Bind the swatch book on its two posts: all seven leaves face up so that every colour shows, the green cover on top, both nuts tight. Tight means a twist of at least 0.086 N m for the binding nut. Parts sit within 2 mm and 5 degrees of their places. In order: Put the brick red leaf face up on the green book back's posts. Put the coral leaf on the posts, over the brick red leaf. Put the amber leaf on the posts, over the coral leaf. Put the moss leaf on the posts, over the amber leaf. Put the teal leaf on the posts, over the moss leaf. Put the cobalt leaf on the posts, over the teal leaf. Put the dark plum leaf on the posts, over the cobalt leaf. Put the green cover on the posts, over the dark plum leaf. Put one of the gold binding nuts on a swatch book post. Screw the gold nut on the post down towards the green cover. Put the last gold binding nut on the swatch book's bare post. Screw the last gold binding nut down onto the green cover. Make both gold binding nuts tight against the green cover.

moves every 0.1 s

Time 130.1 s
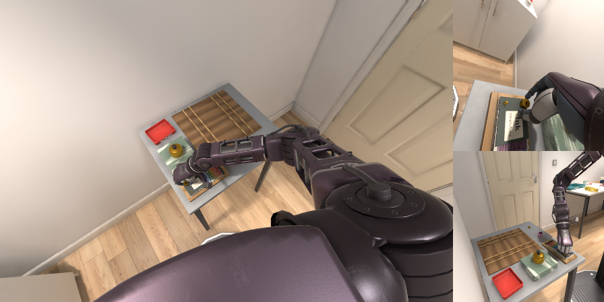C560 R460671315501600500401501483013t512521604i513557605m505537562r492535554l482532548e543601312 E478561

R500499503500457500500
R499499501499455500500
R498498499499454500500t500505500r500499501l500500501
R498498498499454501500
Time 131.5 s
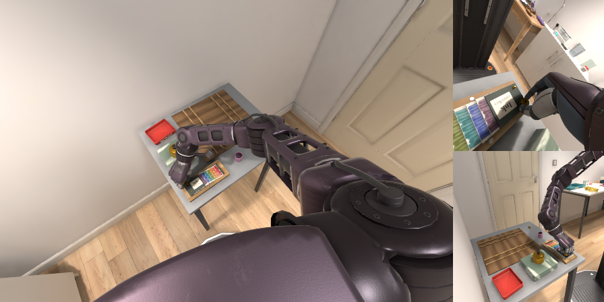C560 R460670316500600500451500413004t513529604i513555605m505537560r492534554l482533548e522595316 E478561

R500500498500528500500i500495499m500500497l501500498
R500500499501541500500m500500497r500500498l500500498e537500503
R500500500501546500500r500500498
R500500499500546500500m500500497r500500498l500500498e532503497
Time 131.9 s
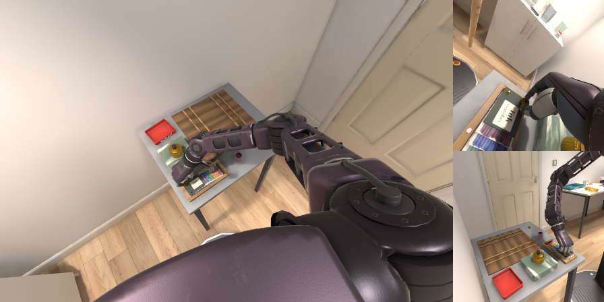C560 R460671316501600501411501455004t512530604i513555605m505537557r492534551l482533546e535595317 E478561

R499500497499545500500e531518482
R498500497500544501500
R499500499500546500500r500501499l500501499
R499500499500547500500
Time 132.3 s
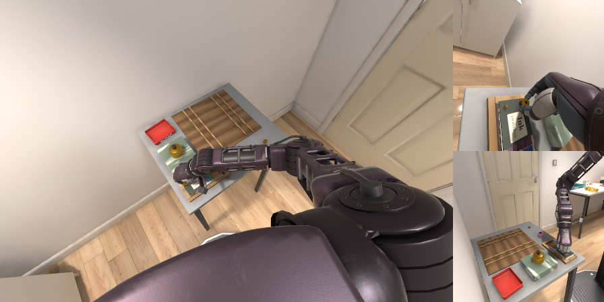C560 R460670315500600499402500519004t512529604i513555605m505537555r492534550l482533545e545605307 E478561

R499500500501547500500
R500500501501548500500
R500500500501547499500r500501499
R500501500500539499500t501504499i500498500
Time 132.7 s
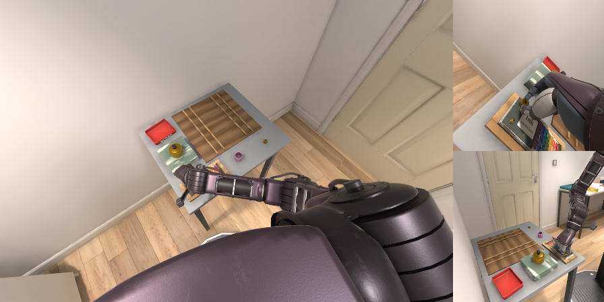C560 R460670316499600500436500577004t512529604i513555605m505537555r492535549l482534545e543619287 E478561

R500501500500521499500t500501500i500499500r500499500
R500501500500508499500t500498500i500502500r500499501
Rt500497500i500503500
R500501500500492499500
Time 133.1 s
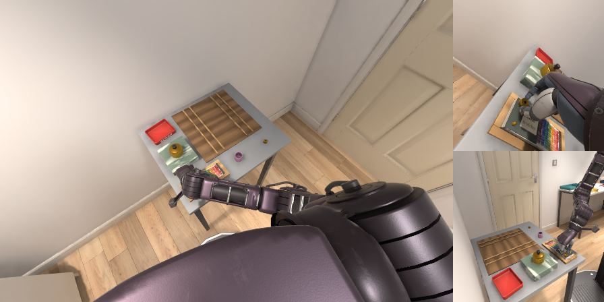C560 R460670316499600500445500583008t512527604i513557605m505537555r492534550l482534545e539622281 E478561

R499500499500473499500i500500499
R499500499500458500500t500496500i500498500m500500503r500500502l500500501
R500500500500453500500i500499500m500500505r500500504l500499503
R500500500499453500500t501496500m500500505
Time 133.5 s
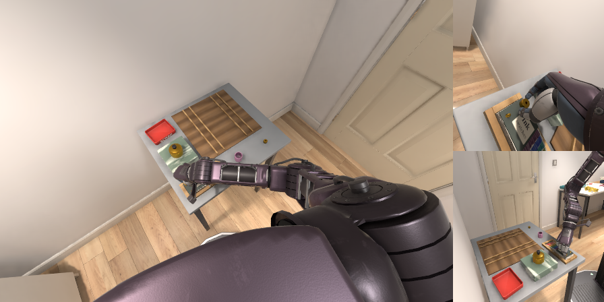C560 R460670316500600500407500538011t512523604i513557605m505536559r492534552l482533546e546614295 E478561

R500500500499453500500i500501500m500500504l500500503
R500500500499454500500r500500502l500500502
R500500501499456500500m500500502
R500499502500456500500l500500501
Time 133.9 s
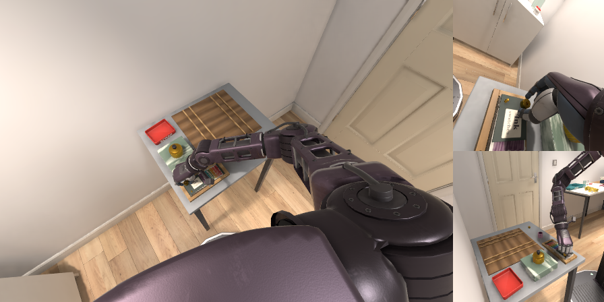C560 R460671316501600500404501472013t513522604i513558605m505536562r492534555l482533549e542600313 E478561

R499499501500454500500l500500501
R498499499499453500500t500504500i500497500
R498498498499454500500
R499498499499461501500
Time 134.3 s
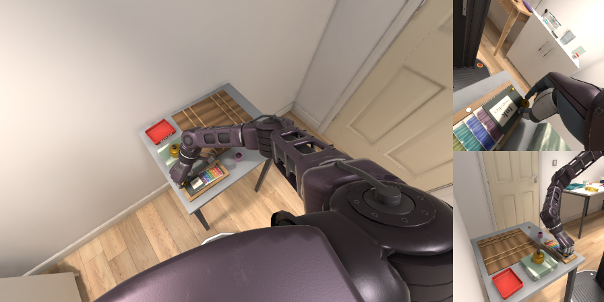C560 R460670316500600500442500418009t513525604i513555605m505536562r492534555l482533550e527597316 E478561

R499499499500479500500t500503500i500497500
Rt500503500i500497500
R500500499500499500500t500498500i500497500
Rt500499500i500501500
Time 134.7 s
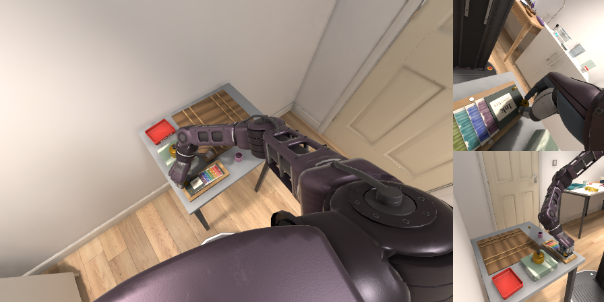C560 R460670316500600500452500412007t513526604i513554605m505536562r492534555l482533550e522596316 E478561

Rt500504499i500497499m500500499r500500499
R500500499501507500500m500500498r500500498l501500498
R500500500501525499500m500500497
R500500500500540499500m500500497r500500498e535500503
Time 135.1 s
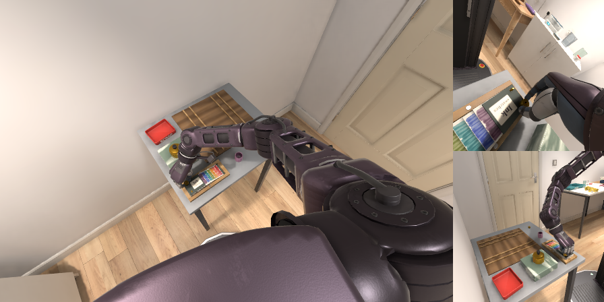C560 R460670316501600500433501426006t513527604i513554605m506537560r492534553l482533548e527597316 E478561

R500500500500546500500i500497499r500500498l500500498
R500500499501546500500i501496499m500500498e534503497
R499500497500546501500r499501498e533517483
R499500497500546501500e528529470
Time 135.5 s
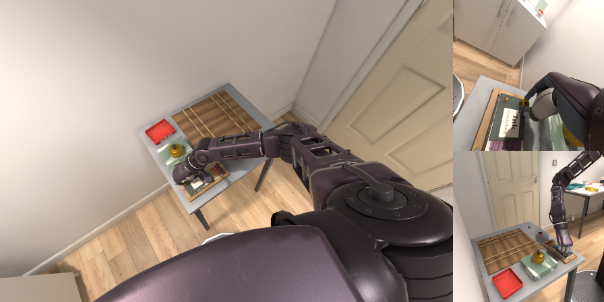C560 R460671316500600500401500484005t512527604i513553605m506537558r492534551l482533546e541599313 E478561

R499500499500547500500t501504499i500496499m500500499l500501499
R499500500500547500500t502505499i500495499m500500498r500500499
R499500500501547500500l500501499
R500500500501547500500r500501498l500500499
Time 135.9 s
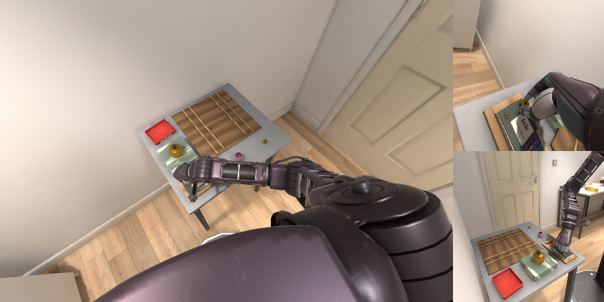C560 R459670316500600499410500543005t512527604i513553605m506537556r491535550l482534546e546614296 E478561

R501500500501547499500t502506499m500501499
R501501499501540499500t501504499i500497499m500500499r500500499
R500501499500523499500t500501500i500499500m500500501r500499501
R500501499500508499500t500498500i500502500m500499501l500500501
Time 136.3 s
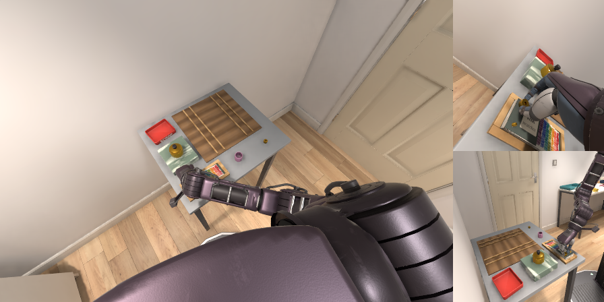C560 R460670316499600500445500584006t512526604i513553605m506537556r492535549l482534545e540622280 E478561

Rt500496500i500503500
R500501500500493499500i500503500
R499501499500475499500
R499500499500459500500t500498500m500500502r500500502l500500501
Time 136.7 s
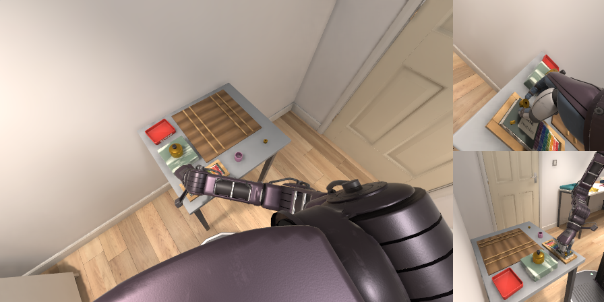C560 R460671316500600500427500569011t512523604i513556605m506536556r491534550l481534546e542621284 E478561

R499500500499453500500m500500504r500500503l501499502e518472550
R499500500499453500500i500501500l501499503
R500500500499453500500t500499500m500500504
R500500500499453500500r500500502l500499502
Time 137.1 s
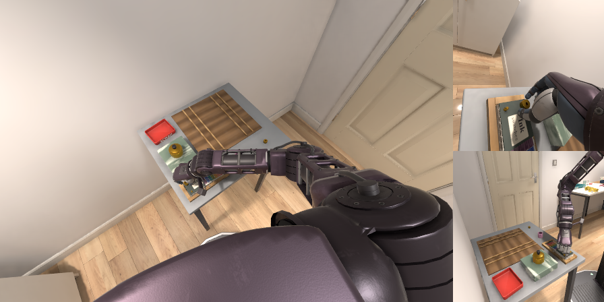C560 R460671315501600500401501514012t512522604i513557605m506536560r492534553l482533548e545608304 E478561

R500499501499454500500l500500501
R500499502499455500500l500500501
R499499501500454500500r500500501
R498498499499453501500t500505500i500496500
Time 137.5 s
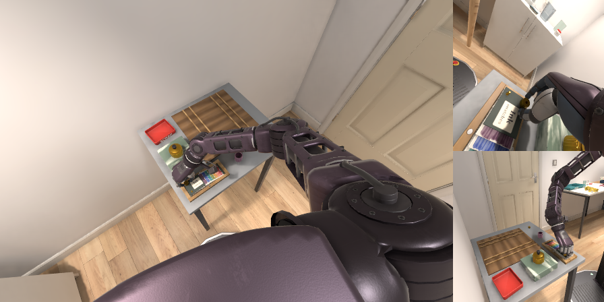C560 R460671316501600501419501442012t512522604i513557605m506536562r492534555l482533550e536597316 E478561

R498498498499453501500
R499499498499461500500i500496500
R499499499500478500500t500504500i500496500
Rt500499500i500495500
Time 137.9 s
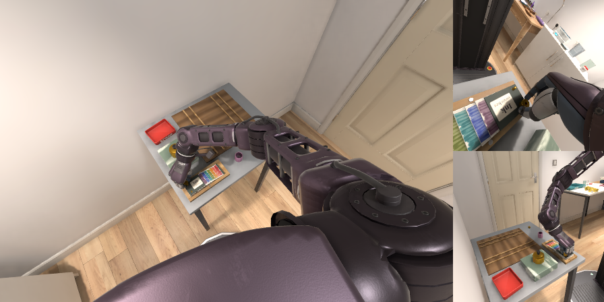C560 R460670316500600499452499412006t513526605i513554606m506536562r492534555l482533550e523597316 E478561

Rt500501499i500498499
Rt501505498i501495498m500501498r500500499l501500499
R499500500501507500500t501507498m500500497r500500498l501500498
R499500500501525500500i501495499
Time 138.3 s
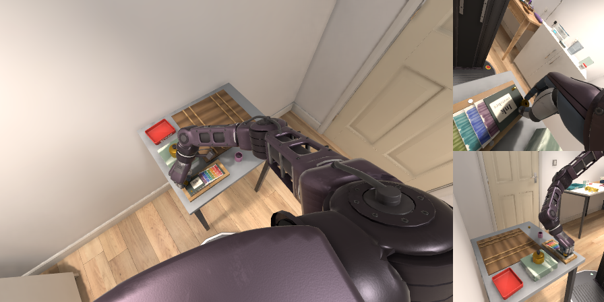C560 R460671316500600500445500417006t513526604i513552605m506537560r492534554l482533548e524597316 E478561

R499500500500540500500t499505499i500496499m500500497r500500498l500500498e535502502
R501500500500545500500t500505499r500500498l500500498
R501500499500546500500i500495499r500500498
R500500498500546500500t501505499i501494498m500500498r500500498l500501498e530512487
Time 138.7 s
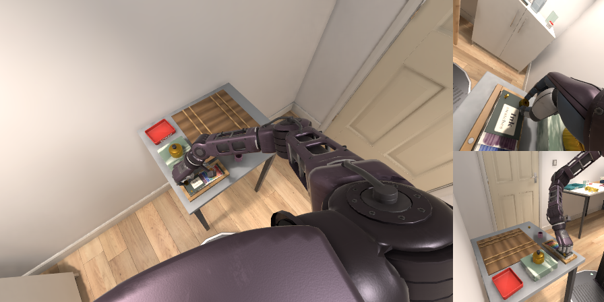C560 R460671316501600500405501468005t512527604i513553605m506537558r492534551l482533546e538597316 E478561

R499500497500546500500i501493498r500501498
R499500498500546500500m500500498
R499500499500546500500t503506499i501495499l500501499
R499500500501547500500r500501499
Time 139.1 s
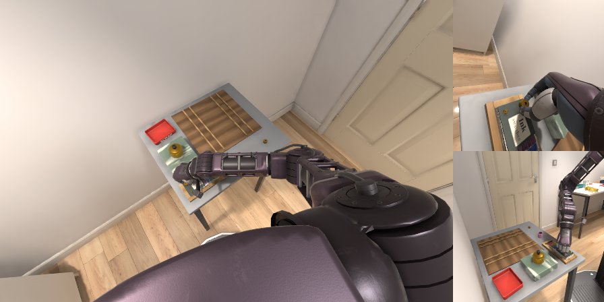C560 R459670315500600499403500526005t511526604i513552605m506537556r492535550l482534545e546609302 E478561

R500500501501548500500
R500500500501547499500
R500501499500540499500t501504499i500497499
R500501499500523499500t500501500i500499500
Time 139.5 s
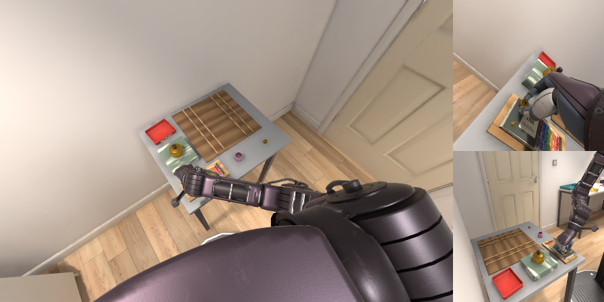C560 R460670316499600500439500579005t512527604i513552605m506537555r492536549l482535545e541621284 E478561

R500501499500508499500t500498500i500502500
R500501500500502499500t500496500i500504500
R500501500500494499500t500496500
R500500499500475500500r500499501
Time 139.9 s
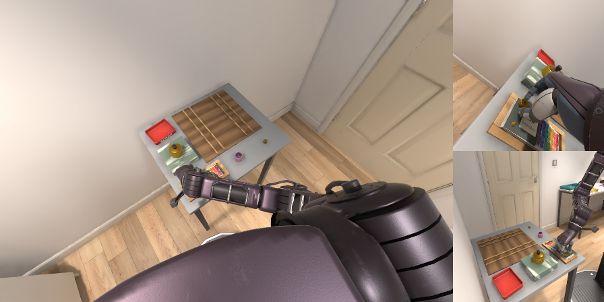C560 R460671316500600500442500582010t512524604i513556605m506537555r492536549l482535545e540621282 E478561

R499500499500459500500t500498500m500500503r500498503l500500501
R500500500500454500500m500500505r500499504
R500500500500454500500m499500505r500499504l501498503
R499500500499453500500i499501500m499500504r500500503
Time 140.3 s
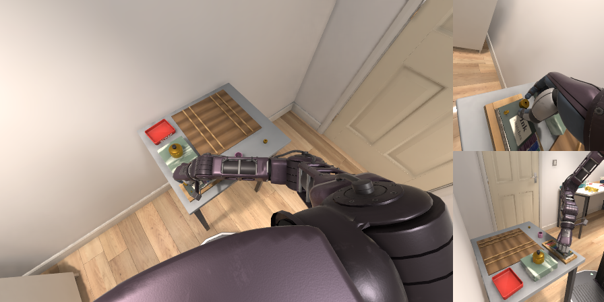C560 R459671315500600501403500523012t512522604i513557605m505537560r492534553l482534547e546611299 E478561

R500500500499454500500l500500502
R501500501499455500500r500500502l500500502
R501500502500456499500m500500501
R499499501500455500500l500499502
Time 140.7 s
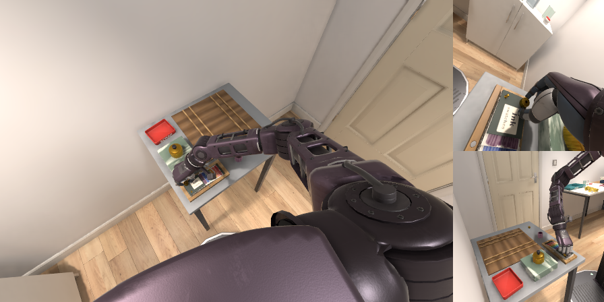C560 R460671316501600501409501458013t512522604i512558605m505536562r492534556l482533549e539598315 E478561

R498498499499453500500t500505500i500495500
R498498498499453500500
R499499499499459500500i500495500
R499499499500477500500t501504500i501494500
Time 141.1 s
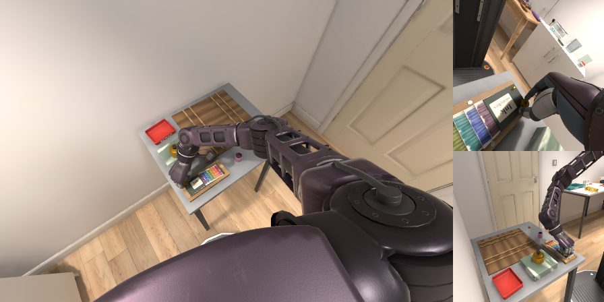C560 R460671316500600499450500413007t512525605i513554606m505536562r492534556l482532550e524596316 E478561

R499499499500492500500t501502499i501497499
Rt501506498i501493498m500500498r500500498l501501499
Rt501507498m500500497l501500498
Rt500508498i501493498r500500497
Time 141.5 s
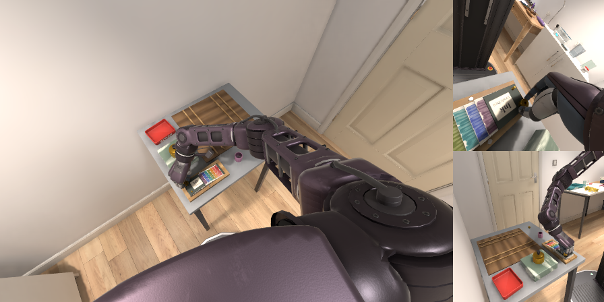C560 R460670316500600499453500412006t513526604i513553605m505537561r492534554l482533549e522596316 E478561

R500500499501506500500m500500497l500500498
R500500499501523500500m500500497r500500498l500500498
R500500499500539500500r500500498e536501503
R501500500500545500500
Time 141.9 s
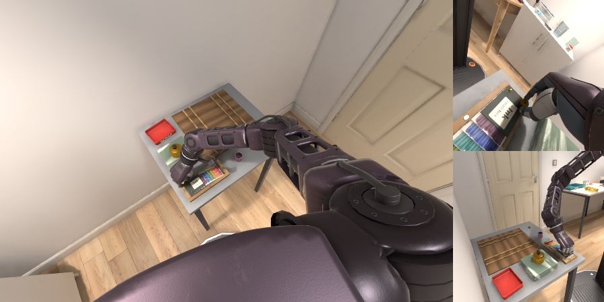C560 R460671316501600500422501437005t511527604i513553605m505537557r492534552l482533547e530597316 E478561

R501500499501546500500t502507498m500500498r500500498l500501498
R500500498500545500500e530510490
R499500498500544501500
R499500498500545501500t503506499r500501499l500501499
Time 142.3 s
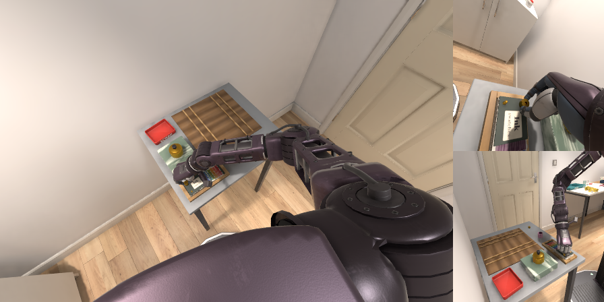C560 R460671316501600499400501498005t511527604i513552605m505537555r492534550l482534545e543600312 E478561

R499500498501546500500
R499500500501547500500
R499500501501547500500
R499500500501547500500
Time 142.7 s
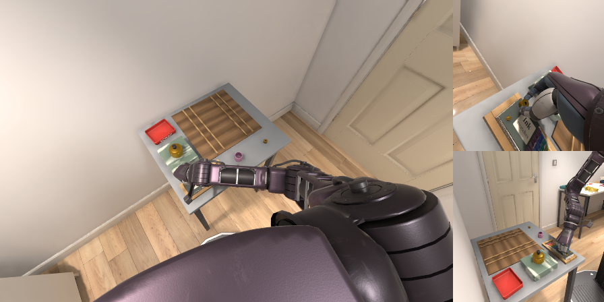C560 R459670316500600499421500562005t512527604i513552605m505537555r492535550l482535544e545615294 E478561

R500500500501543499500t502505499i500496499
R500500499501527499500t501501500i500499500
R500500499501510499500t500499500i500501500
Rt500497500i500503500
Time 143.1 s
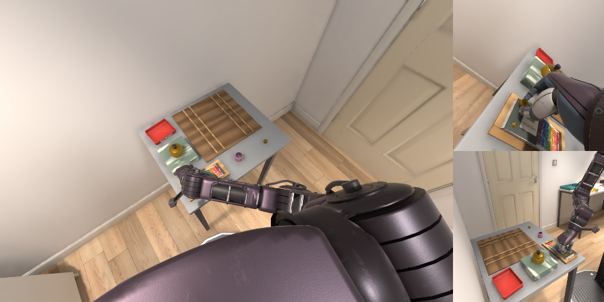C560 R460670316500600500446500584007t512526605i513553605m505537555r492535550l482535544e540621283 E478561

R500500500500496500500t500496500i500504500
R499501499500478500500
R499501499500461500500t500497500m500500502r500500502l500499502
R499500500500454500500m500500505r500498503l500499503
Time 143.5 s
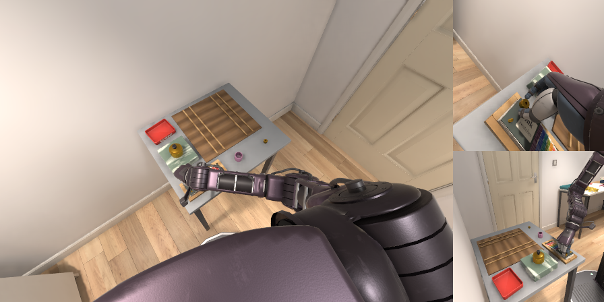C560 R460671316500600500418500557012t512522605i513557606m505537556r492534550l482534545e544618290 E478561

R500500500500453500500m500500505
R500500500499453500500t501499500m500500502r500499503l500500502
R499499500499454500500m500500502
R500499501499456500500i499500500m500500502l500500501
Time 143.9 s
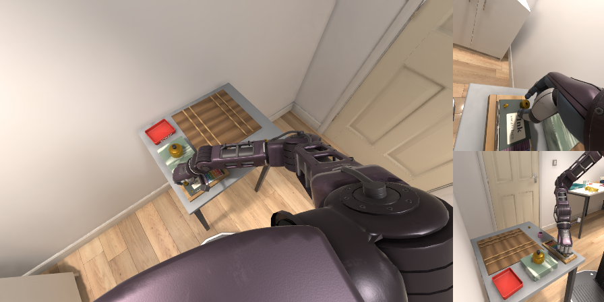C560 R459671315500600500400500500013t512521605i513557606m505536560r492533553l482534548e544603309 E478561

R501499502500458500500r500501502l500499502
R500499502500457500500m500500502
R498499500499455500500t500505500i500494500
R498498498499454500500t500506500
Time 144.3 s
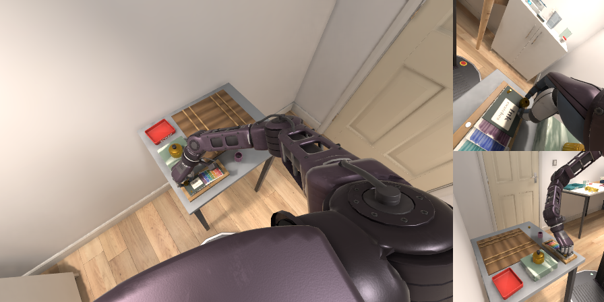C560 R460671316501600500420501440012t513522605i513557606m505536562r492534555l482533549e533596317 E478561

R498498498500455501500i501493500
R499499499500470501500t500505500i500499500
Rt500503499i501495499
Rt500506498i501492497m500500498r499500498l501500499
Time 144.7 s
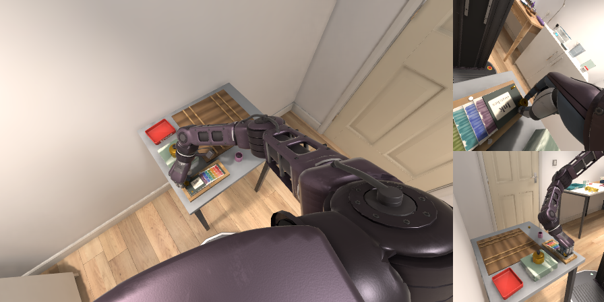C560 R460670316500600500452500412006t513526605i513553606m505536563r492534555l482533550e522596316 E478561

Rt500505498m500500497l501500498
Rt500507498i501490497r500500497
R500500499500506499500m500500497l500500498
R500500499500512499500m500500497r500500498l500500498
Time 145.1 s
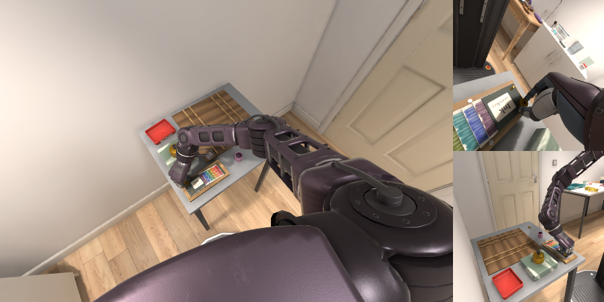C560 R460671316500600500447500415005t512526604i513551605m505536559r492534552l482533547e523596316 E478561

R500499499500514500500t501508498r500500498
R501499499500515500500m500500497r500500498l500501498e515498503
R500499499500516500500r500501498
R500500499500517500500t503507498i501492498
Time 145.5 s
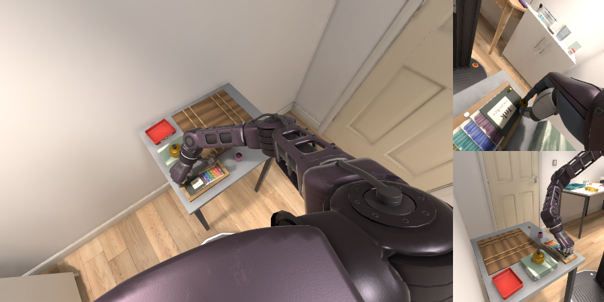C560 R460671316500600499429500429005t511526604i513551605m506537556r492534550l482534545e529596317 E478561

R501500500501527500500t503506499i501493499
R501501500501539500500t503505499i501494499
R501500498500543500500t502506499i501492498e530508492
R500500496500543500500t502506498i501491497e529523477
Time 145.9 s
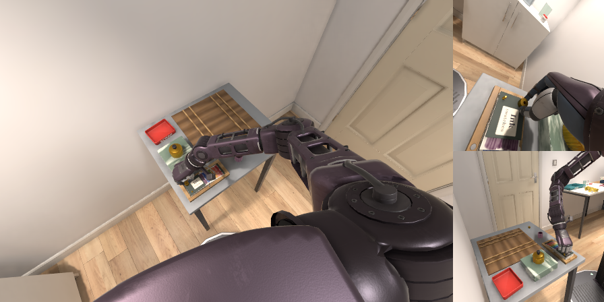C560 R460671316501600500403501477005t512527604i513552606m506537556r492535550l482534545e539597315 E478561

R499500497500544500500t502507498e524532466
R499500498500546500500t503508498m500501500r500501499
R500501498501547500500t504508498i501493498m500501499
R500501498501548500500
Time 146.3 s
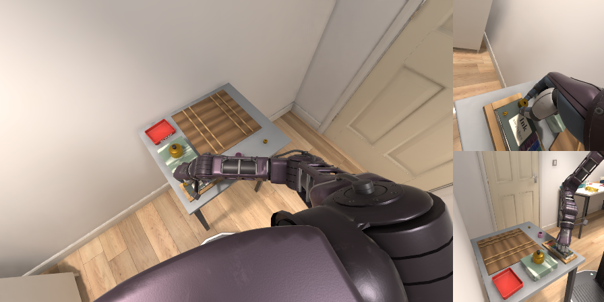C560 R460671316500600499410500543005t511526604i513551606m506537555r492535549l482534545e546611299 E478561

R499500498501547500500
R499500498501546500500t504507499i501493498
R499500499501532499500t501503499i500497499
R499500499501514499500t499499500i500501500
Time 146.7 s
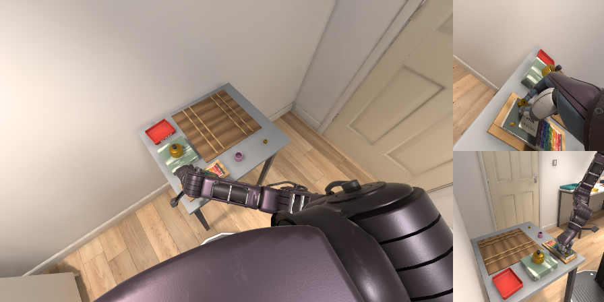C560 R460671316500600499444500583006t512526605i513551606m506538555r492536549l482534545e540622282 E478561

R499501499501504499500t499497500i499503500
R499500499500500500500t500495500i500505500
R499500499500485500500t501494500i500507500m500500502r500499502l500500501
R499500500500465499500t501497500i500505500m500501503r500499504e519483535
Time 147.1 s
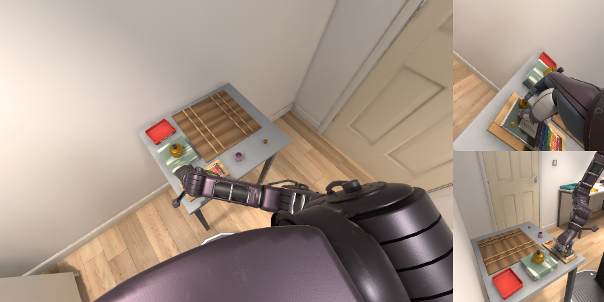C560 R460671316500600500438500579013t511521605i513556606m506537555r492535549l482534545e541621283 E478561

R500500500500455500500t501500500i500502500m500499505r500500503
R500501500500454500500m500499504r500500503l500500501
R500500500499454500500m500500502l500500501
R500499500499453500500m500500502l500500501
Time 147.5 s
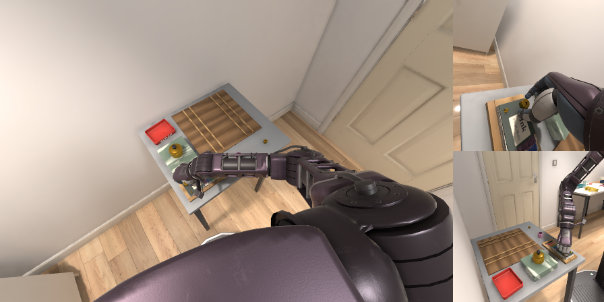C560 R460671315500600500401500515014t512521605i513558606m506537560r492535553l482534547e546610302 E478561

R500499501499454500500r500500502l500500501
R500500503500456500500m500499503l500500501
R500499502500456500500m500500502l500500501
R499498500500454500500t501503500i500496500r500499501l501499503
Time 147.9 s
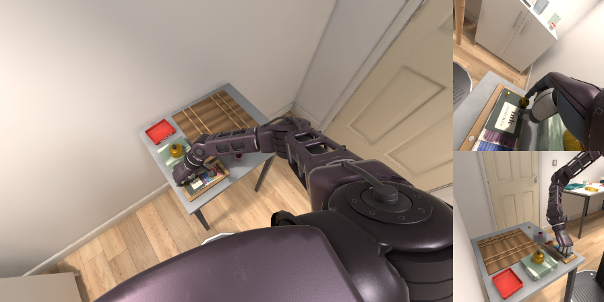C560 R460671316501600501413501451013t512521605i513558606m506536562r492535555l482534548e537597316 E478561

R498498499499454500500t500505500i500493500
R498499499499454500500t500505500i500493500
R499499499499467501500t500505500i500498499
R499499499500485501500t500505500
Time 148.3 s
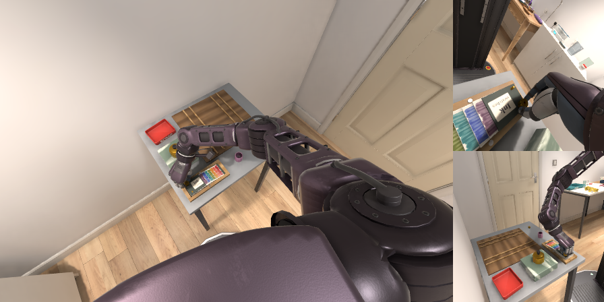C560 R460671316500600499451499413007t513526605i513553606m506537563r492534556l482533550e523596316 E478561

Rt500503499i501494499
Rt501506498i502489498m500500497r500500498l500500498
Ri502488497
R500500499500514499500t500507498i501490497r500500497
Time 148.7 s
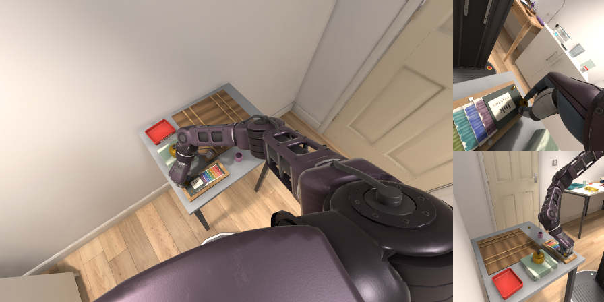C560 R460671316500600500450500413005t513526605i513551606m506537560r492534554l482533549e522596316 E478561

R500500499501532499500t500507498m500500497l501500498
R501500499501543500500i501492498r500500498e539500503
R502500500500547500500t502507498m500500497r500500498l500500498
R501500499500546500500e532503496
